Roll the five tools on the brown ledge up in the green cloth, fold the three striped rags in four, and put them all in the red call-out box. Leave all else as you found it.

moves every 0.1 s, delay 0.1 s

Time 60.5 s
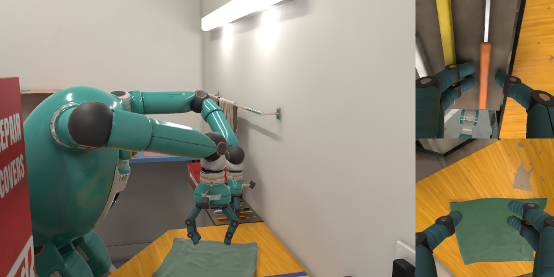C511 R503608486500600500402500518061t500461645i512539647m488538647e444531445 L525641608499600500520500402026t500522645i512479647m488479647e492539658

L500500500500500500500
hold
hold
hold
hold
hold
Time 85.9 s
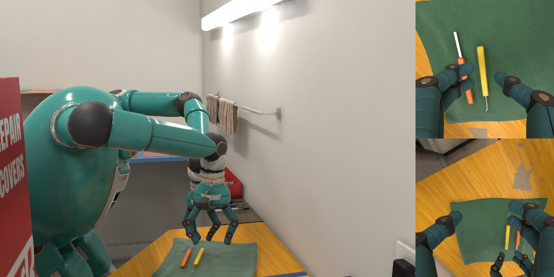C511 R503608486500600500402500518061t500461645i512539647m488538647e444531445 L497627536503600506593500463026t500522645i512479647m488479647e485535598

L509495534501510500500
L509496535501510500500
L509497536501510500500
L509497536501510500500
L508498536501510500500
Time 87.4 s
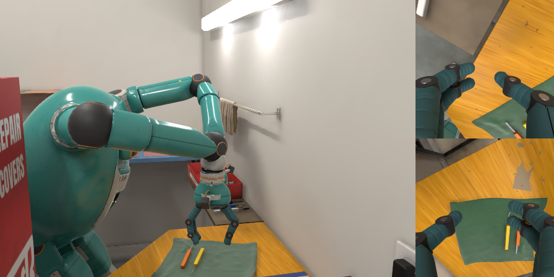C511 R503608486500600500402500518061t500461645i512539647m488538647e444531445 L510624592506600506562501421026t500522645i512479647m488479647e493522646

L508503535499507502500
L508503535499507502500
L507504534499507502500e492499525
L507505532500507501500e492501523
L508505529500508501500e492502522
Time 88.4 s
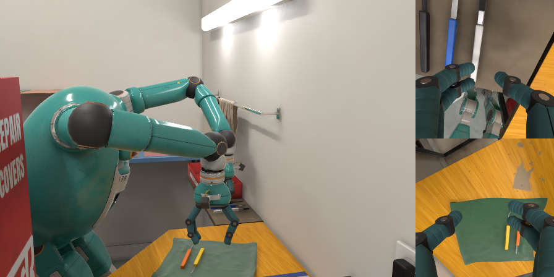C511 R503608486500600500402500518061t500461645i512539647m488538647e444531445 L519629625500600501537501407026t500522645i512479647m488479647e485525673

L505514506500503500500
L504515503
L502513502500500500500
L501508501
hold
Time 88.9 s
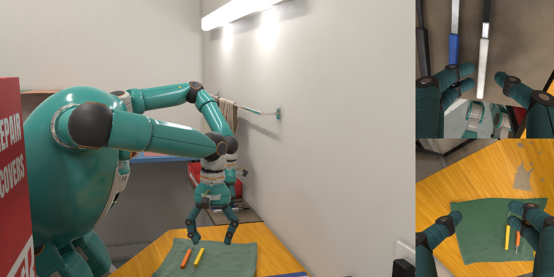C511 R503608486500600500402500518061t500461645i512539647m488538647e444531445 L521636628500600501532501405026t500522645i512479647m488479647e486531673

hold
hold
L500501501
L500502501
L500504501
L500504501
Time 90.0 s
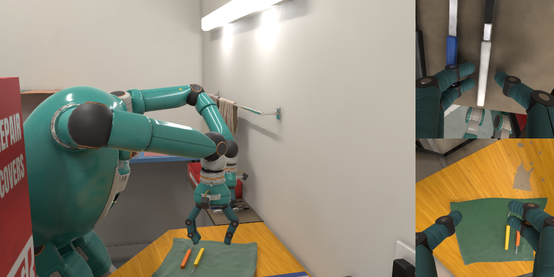C511 R503608486500600500402500518061t500461645i512539647m488538647e444531445 L521640629500600500532501405026t500522645i512479647m488479647e486533673

L500504500
L500504500
L499504500
L500500500
hold
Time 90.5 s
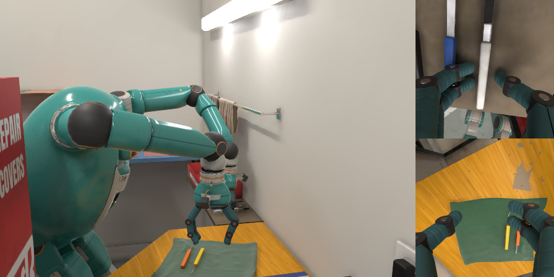C511 R503608486500600500402500518061t500461645i512539647m488538647e444531445 L521641629500600500532500405026t500522645i512479647m488479647e487534672

L500500500
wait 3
Lt500496500i500505500m500504500
Lm500505500
Lt500495500i500506500m500505500
Lt500495500i500506500m500505500
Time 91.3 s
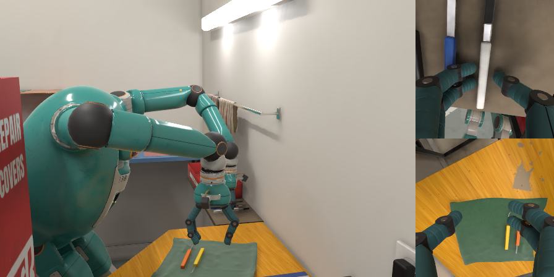C511 R503608486500600500402500518061t500461645i512539647m488538647e444531445 L521641629500600501532501405020t500519645i512482647m488482647e487534673

Lt500495500i500506500m500505500
Lt500495500i500506500m500505500
Lt500495500i500506500m500505500
Lt500498499i500502499m500502499
Lt500494497i500505497m500504498
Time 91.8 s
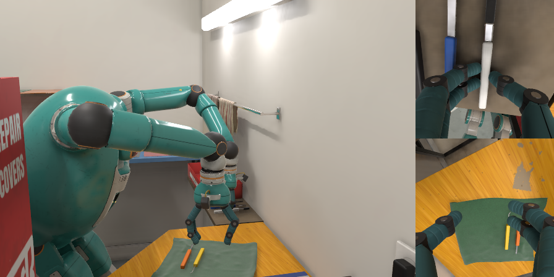C511 R503608486500600500402500518061t500461645i512539647m488538647e444531445 L521641629500600501532501405009t500514646i512488648m488487647e487534673

Lt500490495i500508496m500507496
Lt500489495
Li500508497m500508497
hold
hold
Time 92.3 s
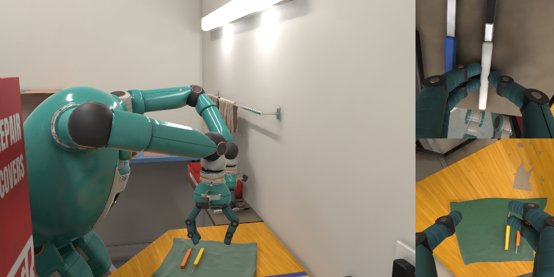C511 R503608486500600500402500518061t500461645i512539647m488538647e444531445 L521641629500600501532501405007t500513645i512488647m488488646e487534673

hold
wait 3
L500495500
L499491500
L499489500
L498489500
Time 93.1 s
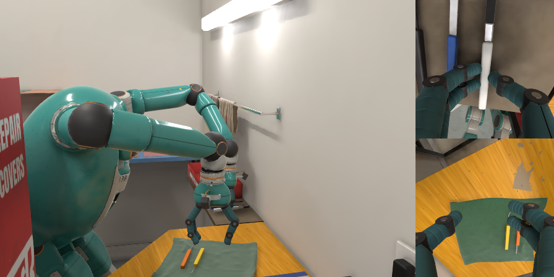C511 R503608486500600500402500518061t500461645i512539647m488538647e444531445 L521639629500600501532501405007t500513645i512488647m488488646e486533673

L497489499
L496490499
hold
L500498500
L500500500
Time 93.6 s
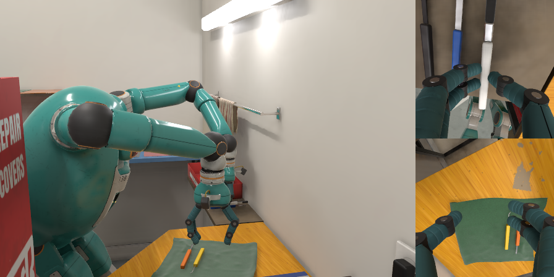C511 R503608486500600500402500518061t500461645i512539647m488538647e444531445 L520634629500600500532500405007t500513645i512488647m488488646e485529675

hold
L500500499
L499498495500499500500
L498496490500497500500
L496494484500496500500
L495492479501495499500
L494491475501494499500
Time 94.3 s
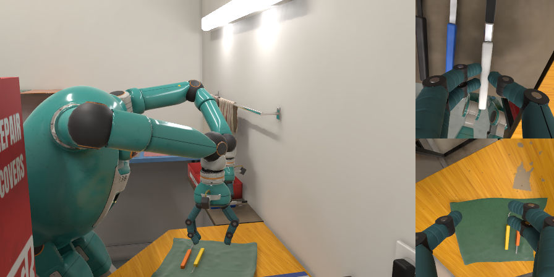C511 R503608486500600500402500518061t500461645i512539647m488538647e444531445 L519633625500600500536501407007t500513645i512488647m488488646e486528673

L494491473500493499500
L493491472500492499500e507492479
L493491471501492499500
L493492472501493500500
L493493472500493500500
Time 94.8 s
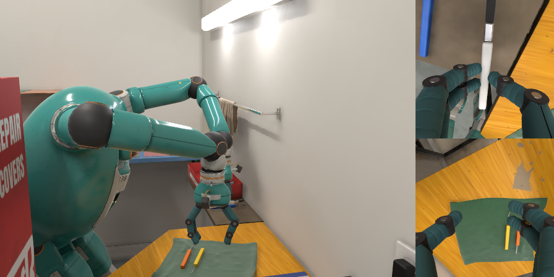C511 R503608486500600500402500518061t500461645i512539647m488538647e444531445 L515628610502600502548501412007t500513645i512488647m488488646e489524663

L493494472500492499500
L492494471500492499500
L492495472500493499500
L492496472501493499500
L492497472501493499500
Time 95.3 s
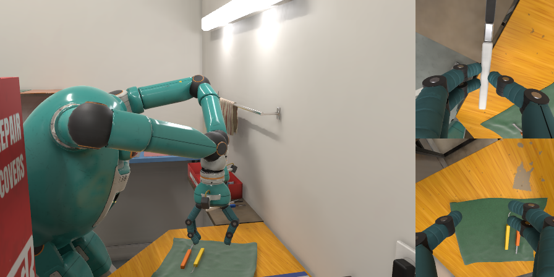C511 R503608486500600500402500518061t500461645i512539647m488538647e444531445 L511624594503600502560500420007t500513645i512488647m488488646e492523651

L492497472500493500500e502497475
L492498472500492500500
L492500472500492499500
L491501470500491500500
L490500468499491500500
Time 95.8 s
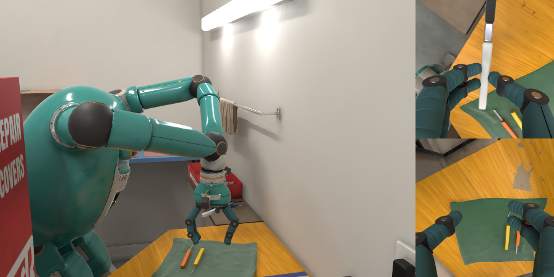C511 R503608486500600500402500518061t500461645i512539647m488538647e444531445 L506623579503600504571500430007t500513645i512488647m488488646e493523637

L489501467499490500500
L488501465499490500500
L488501463499490500500
L487502464499491500500
L487503464499491500500
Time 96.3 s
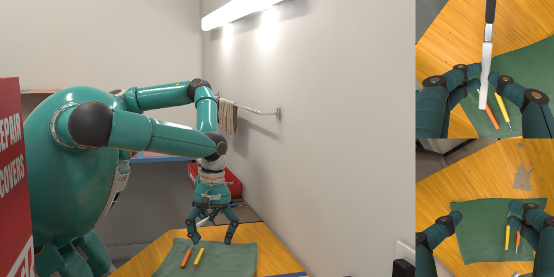C511 R503608486500600500402500518061t500461645i512539647m488538647e444531445 L501624560502600503583500444007t500513645i512488647m488488646e493526621

L487503464499490500500
L488504466499490500500
L488505468499490500500e490507471
L489505470499490500500
L490505473499491500500
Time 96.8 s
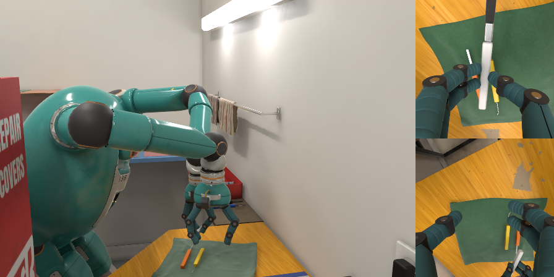C511 R503608486500600500402500518061t500461645i512539647m488538647e444531445 L494626541501600502592500460007t500513645i512488647m488488646e488531605

L492506477499491500500
L493507482499490501500
L495507487499490501500
L497508492499491500500
L499513496499494500500
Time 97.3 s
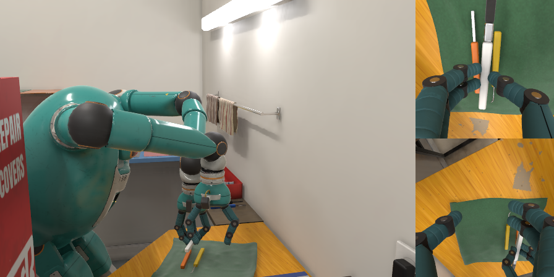C511 R503608486500600500402500518061t500461645i512539647m488538647e444531445 L489629530500600501598501478007t500513645i512488647m488488646e484536595

L500518499
L500518500
L500514500
L499508500
hold
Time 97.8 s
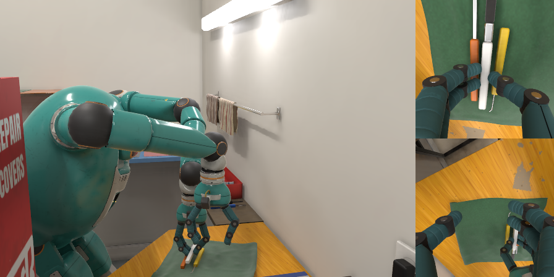C511 R503608486500600500402500518061t500461645i512539647m488538647e444531445 L489637529499600500599501483007t500513645i512488647m488488646e483542593

hold
Lt500493497i500507497m500506498
L501499500t500498499i500502499m500502499
Lt500501500i500499500m500499500
L500498500t500502500i500498500m500498500
Lt500503500i500497500m500497500
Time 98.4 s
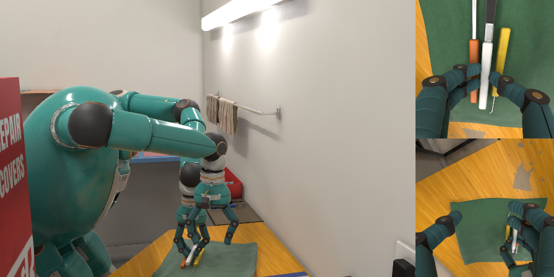C511 R503608486500600500402500518061t500461645i512539647m488538647e444531445 L489638529500600500599500483009t500514645i512488647m488487646e483542593

Lt500503500i500496500m500496500
Li500496500
Lt500502500i500497500
L500499500t500504500i500496500m500496500
L500494500t500504500i500496500
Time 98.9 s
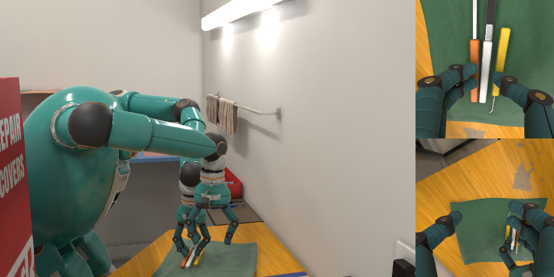C511 R503608486500600500402500518061t500461645i512539647m488538647e444531445 L489637529500600500599500483018t500518645i512483647m488483646e483542593

L501488501m500497500
L501483502t500502500
L502480503
L503484506501504500500
L504491509501508499500
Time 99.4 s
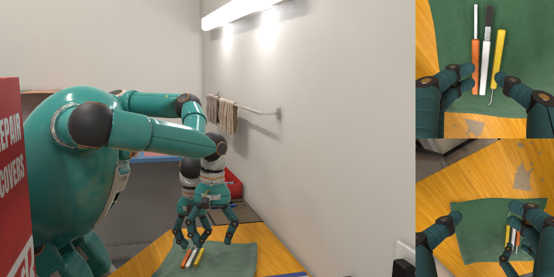C511 R503608486500600500402500518061t500461645i512539647m488538647e444531445 L489630530500600500599500483026t500522645i512479647m488479647e484537595

L504495513501509499500
L505496517502509499500
L506496522502509499500
L507496526502509500500
L507496529501509500500
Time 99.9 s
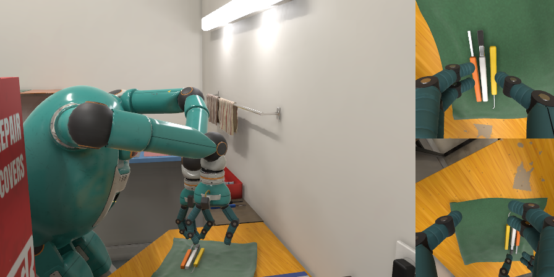C511 R503608486500600500402500518061t500461645i512539647m488538647e444531445 L492627538502600502595499468026t500522645i512479647m488479647e487532601

L507497531501510499500
L508498533502510499500
L509498535502509500500
L509498537502509500500e505487526
L508498537502509499500e504488527
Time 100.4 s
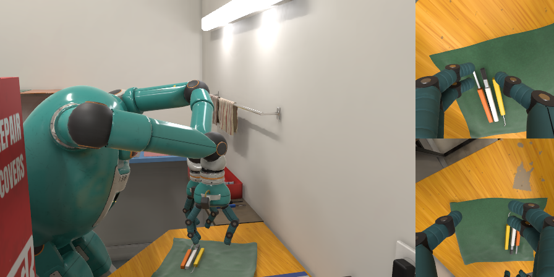C511 R503608486500600500402500518061t500461645i512539647m488538647e444531445 L496625555504600504587499451026t500522645i512479647m488479647e491526615

L508498536502509499500e504492529
L508499537502509500500e503493529
L508500536502509500500e501491528
L509499534501509499500
L508500532501510499500
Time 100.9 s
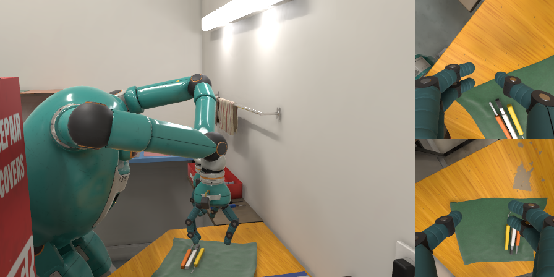C511 R503608486500600500402500518061t500461645i512539647m488538647e444531445 L501624575506600507577500437026t500522645i512479647m488479647e493521630

L507500532501509500500
L507500532501509501500
L507501532500509502500
L507501534499508502500
L507501535499508501500e494498530
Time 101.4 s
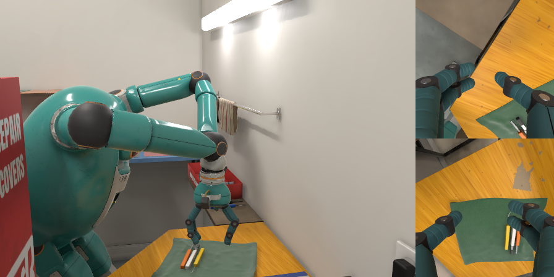C511 R503608486500600500402500518061t500461645i512539647m488538647e444531445 L505624593507600506565500424026t500522645i512479647m488479647e492519646

L507502536499509501500e492496530
L507502536500509502500
L508502536500509502500
L507504536499509502500
L507503535499508501500
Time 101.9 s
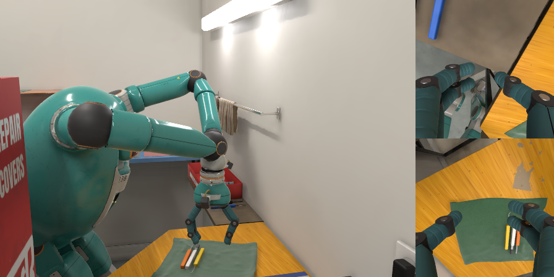C511 R503608486500600500402500518061t500461645i512539647m488538647e444531445 L508625610505600504553501415026t500522645i512479647m488479647e488519663

L507504533499508501500
L507505531499509501500
L508505529500509501500e491502517
L507506526500509501500e493504513
L507507523499509502500e494505512
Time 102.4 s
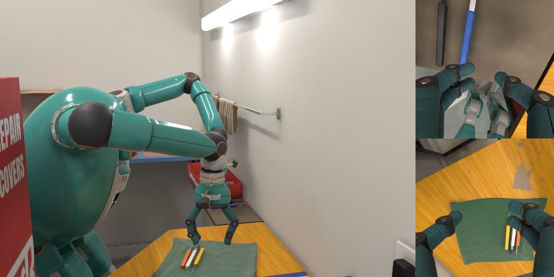C511 R503608486500600500402500518061t500461645i512539647m488538647e444531445 L513628630503600502536500407026t500522645i512479647m488479647e482521677

L507507519499508502500
L507508515499508501500
L506510510500506500500
L505513507500504500500
L504515504
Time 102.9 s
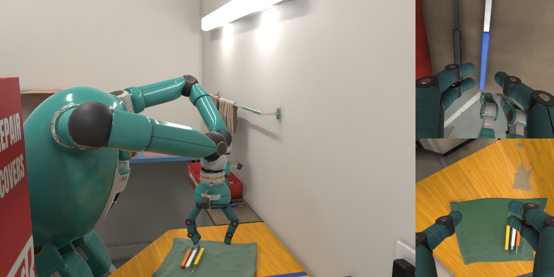C511 R503608486500600500402500518061t500461645i512539647m488538647e444531445 L516632640501600500522500402026t500522645i512479647m488479647e480524681

L503513501
L501508500
hold
hold
hold
L500501500
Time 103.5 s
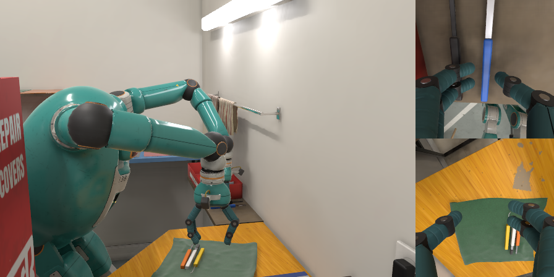C511 R503608486500600500402500518061t500461645i512539647m488538647e444531445 L517638641501600500520500402026t500522645i512479647m488479647e481528681

L500503500
L500504500
L500504500
L500504499
L500504499
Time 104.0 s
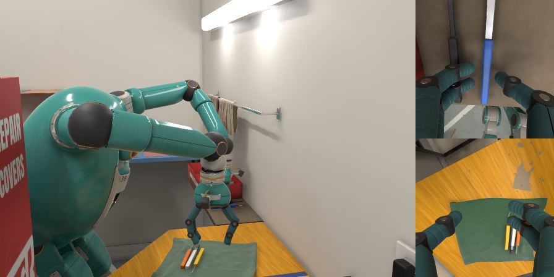C511 R503608486500600500402500518061t500461645i512539647m488538647e444531445 L517639641500600500521500402026t500522645i512479647m488479647e482529680

L500504500
L500504500
L500504500
L500505500
L500505500
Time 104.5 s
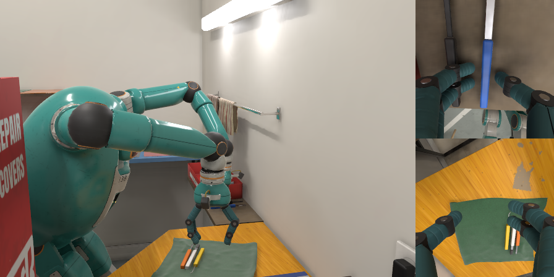C511 R503608486500600500402500518061t500461645i512539647m488538647e444531445 L517641641501600500521500402026t500522645i512479647m488479646e482530680

L500500500
hold
hold
hold
hold
hold
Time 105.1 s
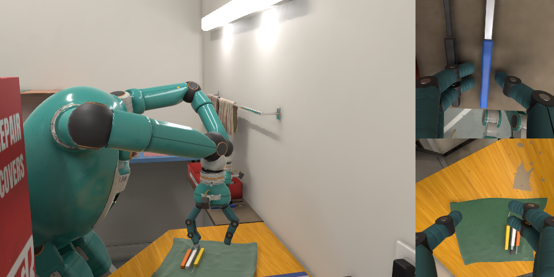C511 R503608486500600500402500518061t500461645i512539647m488538647e444531445 L517641641501600500521500402026t500522645i512479647m488479646e482530680

Lt500496500i500505500m500505500
hold
Lt500496500i500505500m500505500
Lt500496500i500505500m500505500
Lt500496500i500505500m500505500
Lt500496500i500505500m500505500
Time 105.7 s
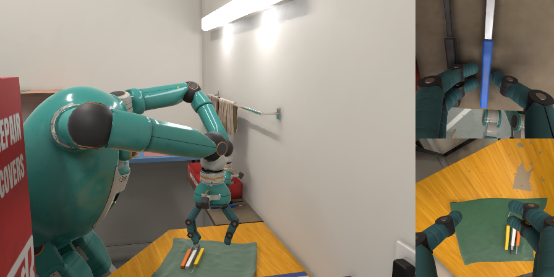C511 R503608486500600500402500518061t500461645i512539647m488538647e444531445 L517641641501600500521500402016t500517645i512484647m488485646e482530680

Lt500496500i500505500m500505500
Lt500501500i500505500m500502500
Lt500498499i500502499
Lt500494498i500504498m500504498
Lt500489496i500506497m500507497
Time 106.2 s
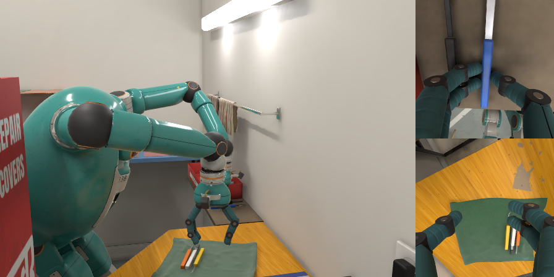C511 R503608486500600500402500518061t500461645i512539647m488538647e444531445 L517641641501600500521500402010t500516646i512489647m488488647e482530680

Lt500489496i500507497m500508497
Lt500489496i500508497m500508497
hold
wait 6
L500495500
L500491500
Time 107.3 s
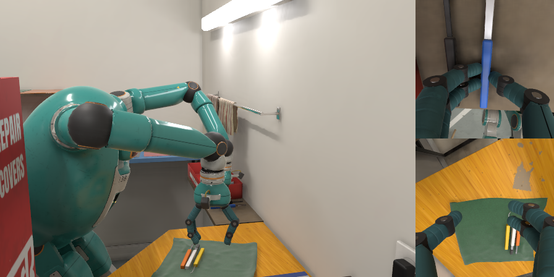C511 R503608486500600500402500518061t500461645i512539647m488538647e444531445 L517641640501600500521500402007t500513645i512489646m488489647e482530680

L500489500
L498489500
L497489499
L497490499
L498494499
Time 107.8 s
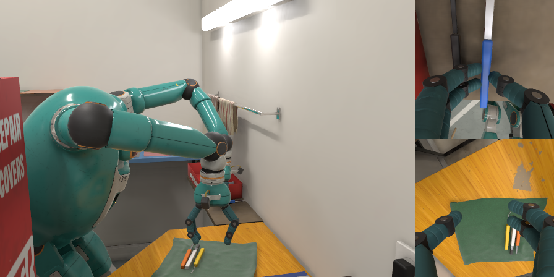C511 R503608486500600500402500518061t500461645i512539647m488538647e444531445 L517636640501600500521500402007t500513645i512489646m488489647e480527682

L499498500500500501500
hold
hold
L499499495500498500500
L498497490500497499500
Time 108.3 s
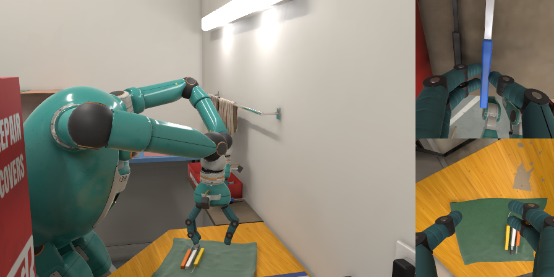C511 R503608486500600500402500518061t500461645i512539647m488538647e444531445 L516634640500600500521500402007t500513645i512489646m488489647e480526682

L498494483500496499500
L498493479501494500500
L497492475501492500500
L496491473500492499500e508492483
L496492472500492499500
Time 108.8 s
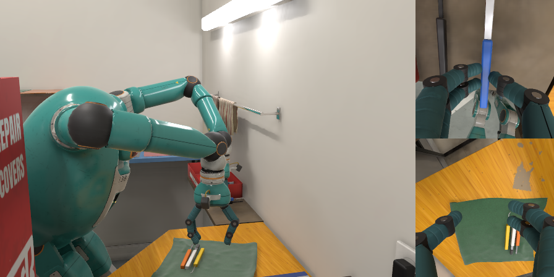C511 R503608486500600500402500518061t500461645i512539647m488538647e444531445 L515631631501600501530501405007t500513645i512489646m488489647e483524677

L495492472500492500500
L495492472500491500500
L495493472501491499500
L495494472501492499500
L495494472500492499500
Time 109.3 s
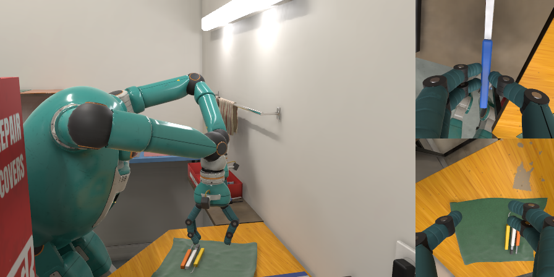C511 R503608486500600500402500518061t500461645i512539647m488538647e444531445 L513627617502600501544500410007t500513645i512489646m488489647e487521667

L495495472500492499500e506494478
L494496472500492500500
L494496472500491500500
L494497473500491499500
L494497473501492499500
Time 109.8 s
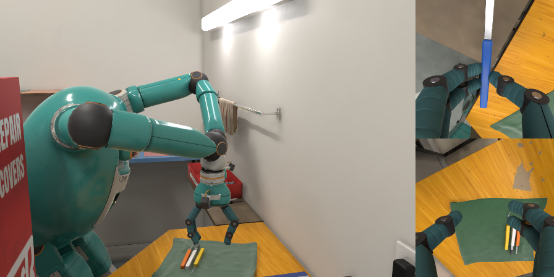C511 R503608486500600500402500518061t500461645i512539647m488538647e444531445 L509624600503600502559500419007t500513645i512489646m488489647e491519654

L494498472501492499500
L494499472500492499500
L493500472500491500500
L492500471499491500500e501499472
L492500470499492500500e500499472
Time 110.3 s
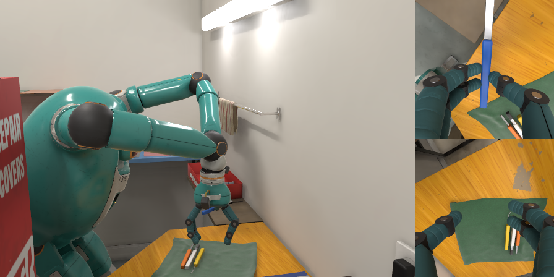C511 R503608486500600500402500518061t500461645i512539647m488538647e444531445 L506623585504600504571500430007t500513645i512489646m488489647e493520641

L491500468499492500500e500503472
L489502467499491500500e500506472
L489501465499491500500
L489501464499492501500
L488501465499492500500
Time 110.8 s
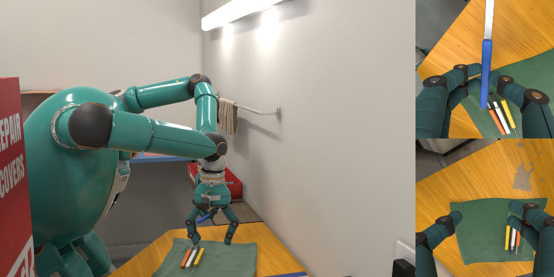C511 R503609486500600500402500518061t500461645i512539647m488538647e444532445 L500624567503600503582499442007t500513645i512489646m488489647e492522625

L487503465499492500500
L488503465499491500500
L488504466499491500500
L488504468499492500500
L489504470499492500500
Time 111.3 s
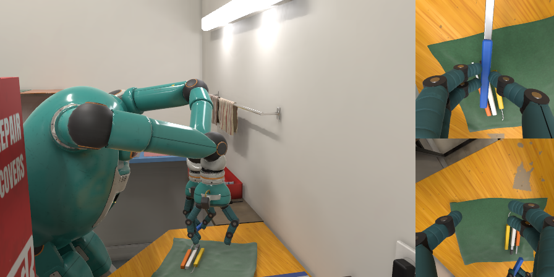C511 R503608486500600500402500518061t500461645i512539647m488538647e444531445 L494625548502600502590499456007t500513645i512489646m488489647e489526609

L490504473499491500500
L491505475499491501500
L492506479499492501500
L494506483499492500500
L495506487499492500500
